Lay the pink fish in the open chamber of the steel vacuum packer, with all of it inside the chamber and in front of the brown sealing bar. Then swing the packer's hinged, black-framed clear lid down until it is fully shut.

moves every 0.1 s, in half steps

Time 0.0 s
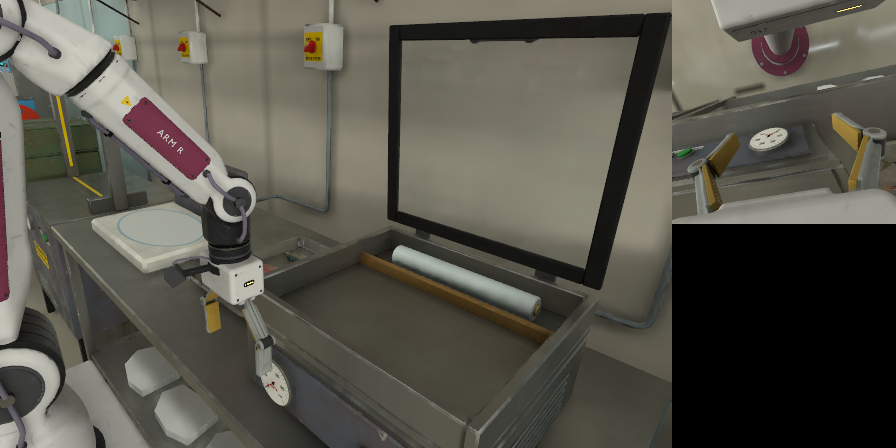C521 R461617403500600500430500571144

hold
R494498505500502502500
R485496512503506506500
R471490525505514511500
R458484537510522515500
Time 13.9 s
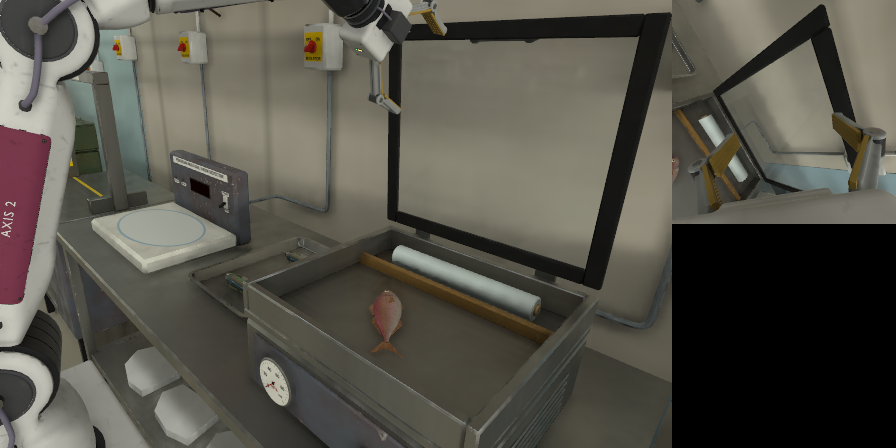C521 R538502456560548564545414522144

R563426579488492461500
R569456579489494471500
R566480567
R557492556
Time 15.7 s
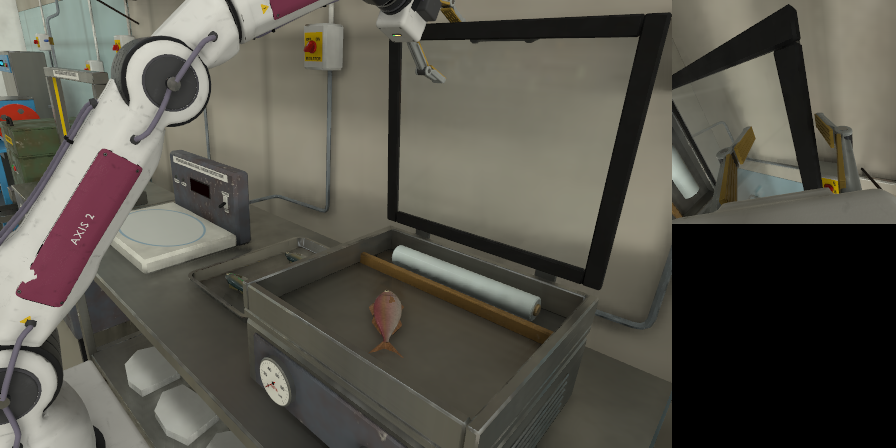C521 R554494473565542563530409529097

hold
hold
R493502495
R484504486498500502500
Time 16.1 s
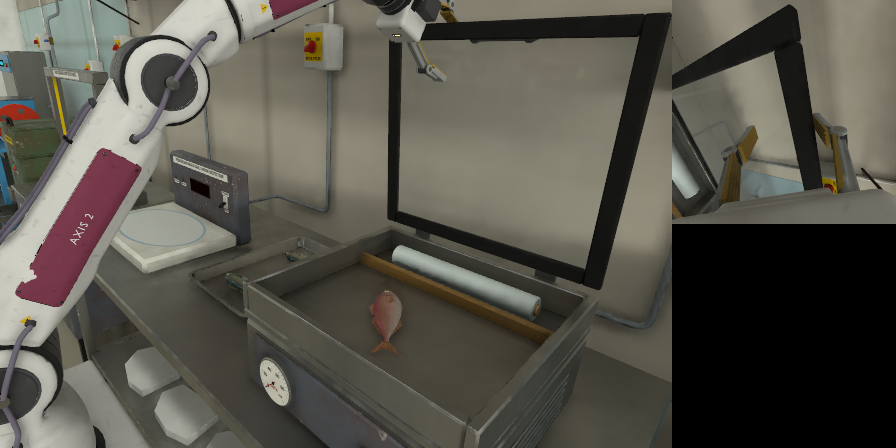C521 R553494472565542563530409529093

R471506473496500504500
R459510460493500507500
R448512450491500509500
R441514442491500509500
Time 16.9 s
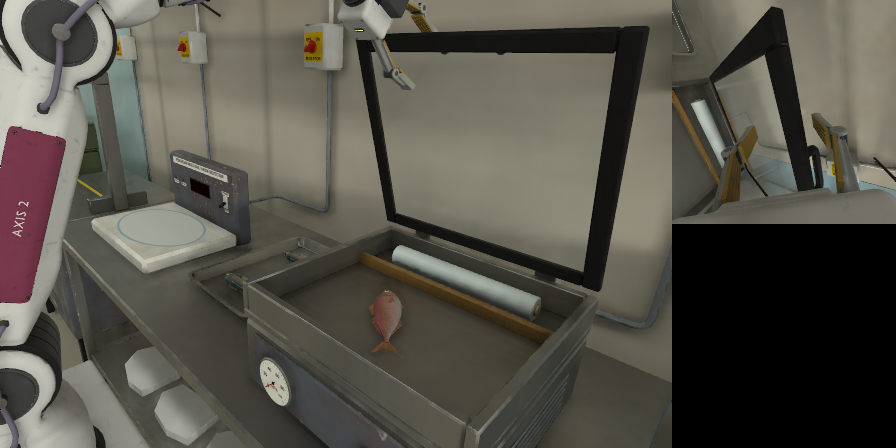C521 R535498454561552559537415536093

R400534403487500513500
R401540405489500513500
R401552405489500513500
R405562408489500511500
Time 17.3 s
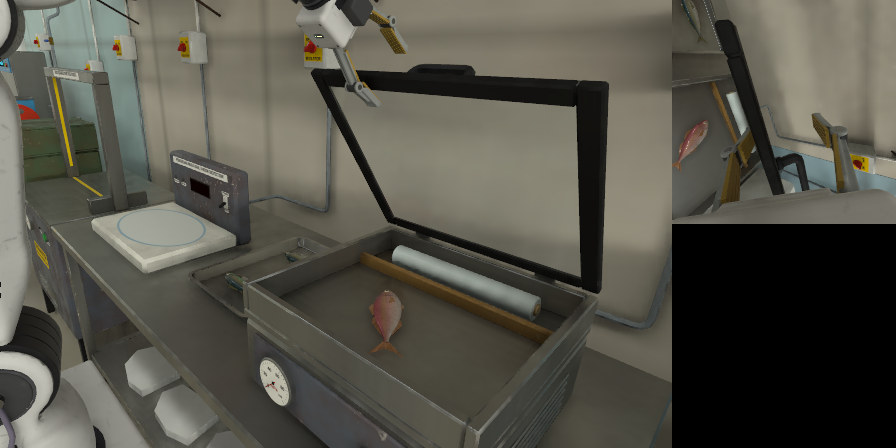C521 R519506439558560556543420541093

R412576413487500512500
R421590422487500513500
R426600430487500513500
R435612437489500513500
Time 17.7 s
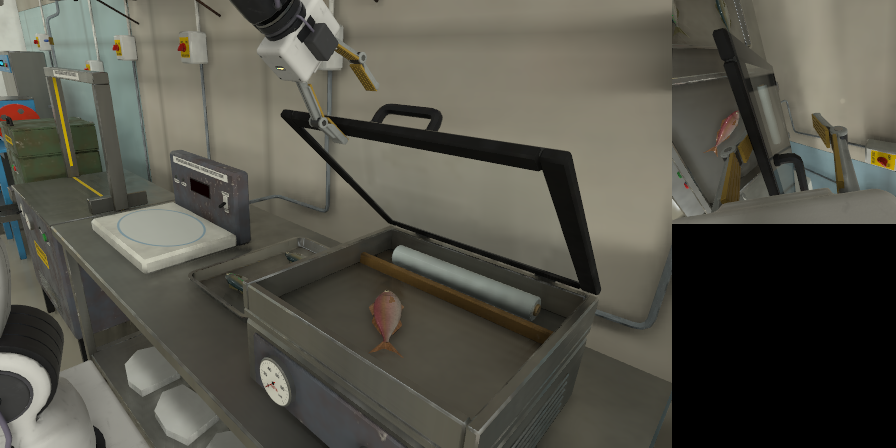C521 R506520427554566552548425546093

R441618442491500511500
R446626448491500509500
R450628451493500507500
R455630455
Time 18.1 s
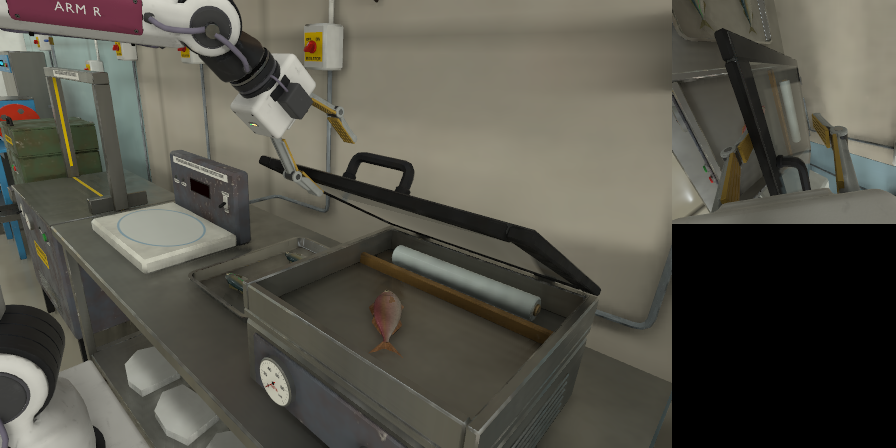C521 R498540419551570550550429549093

R457632459496500504500
R462634462496500504500
R466632468
R473624473496500504500
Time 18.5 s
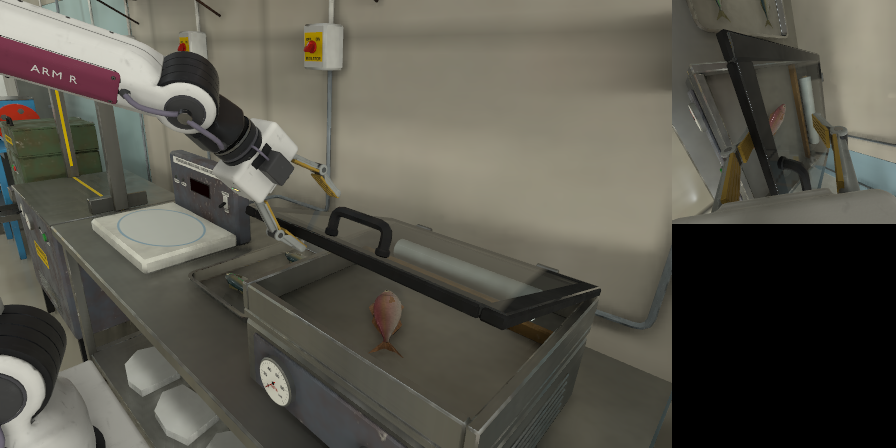C521 R492561413550571549551430550093

R479614478
R486600483496500504500
R489584489496500504500
R493570491494500505500
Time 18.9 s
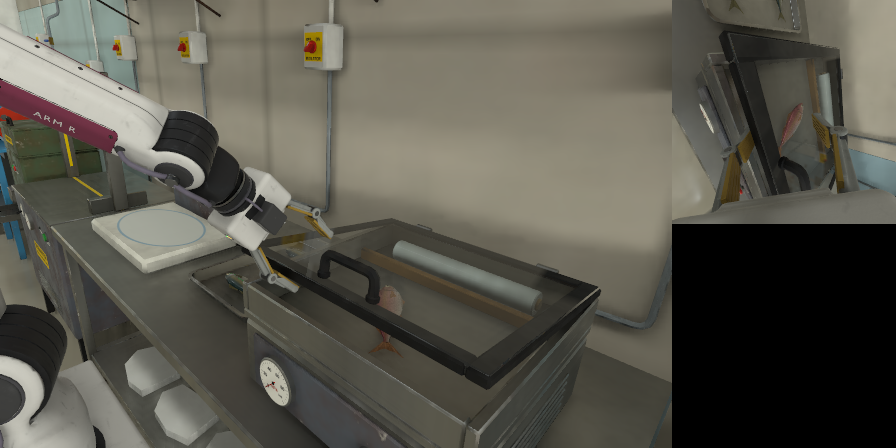C521 R490577411549572548552431551093

R493558491
R490546487
R486534485496500504500
R484526484
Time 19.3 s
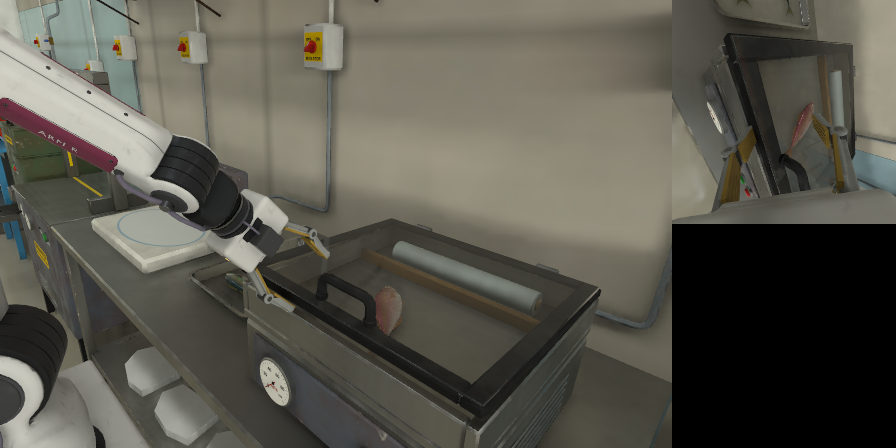C521 R488585409548574547553433552093

R484520486
R487516487
R491512491
hold
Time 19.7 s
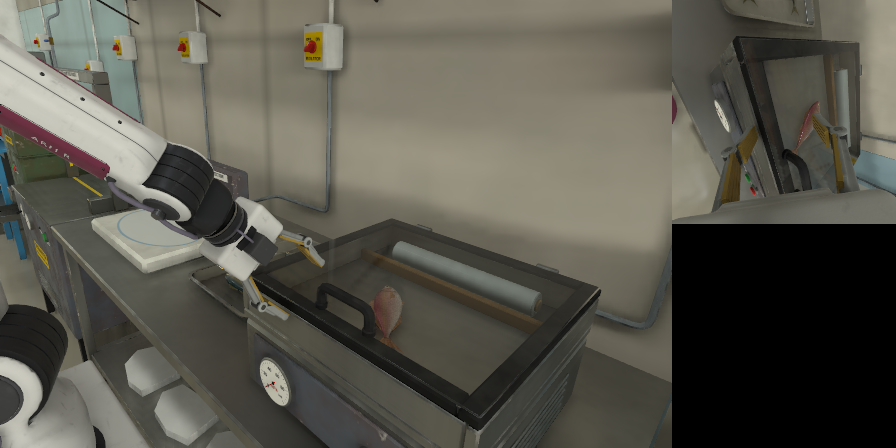C521 R486587407548575547553433552093

hold
hold
hold
R493480493500500500512
R484460486500500500529
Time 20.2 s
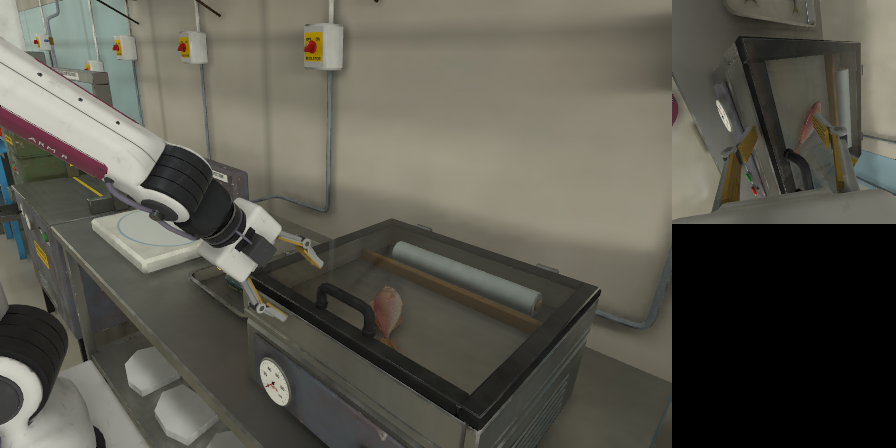C521 R485586406547575547553434552093

R475432477
R471418471500500500540
R468412467498500500532
R470416467498502500513
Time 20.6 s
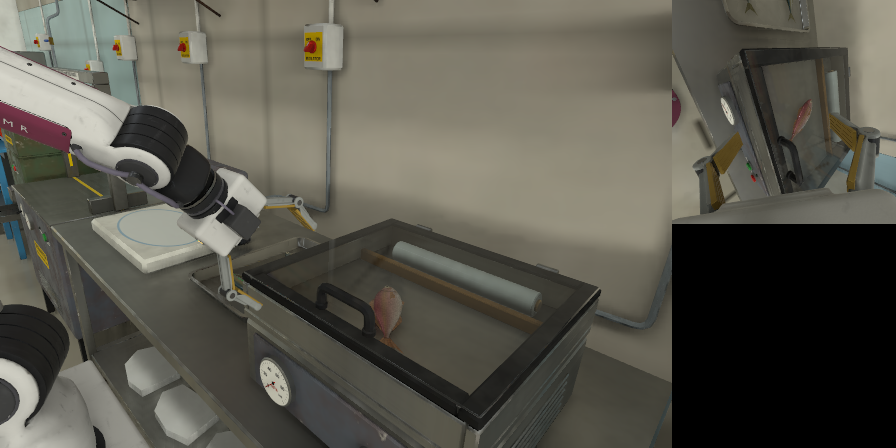C521 R481574402548575547553433552141

R475430473
R480448480
R489468489500500502500
hold
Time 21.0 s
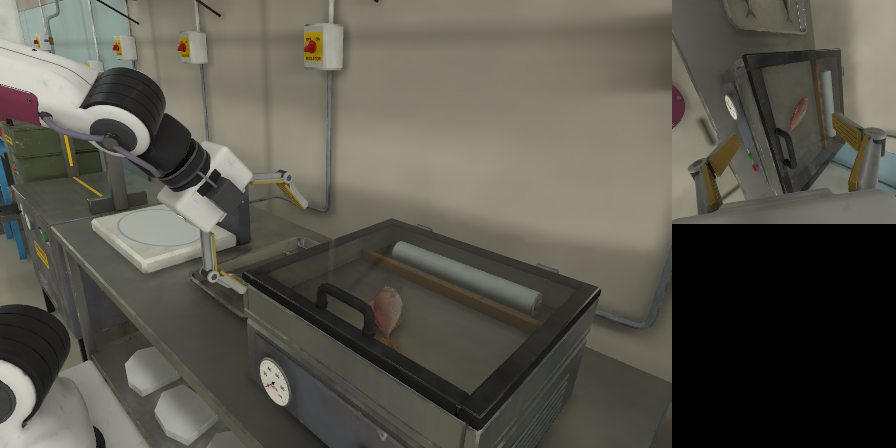C521 R478566399548575546554434552144

hold
hold
hold
hold
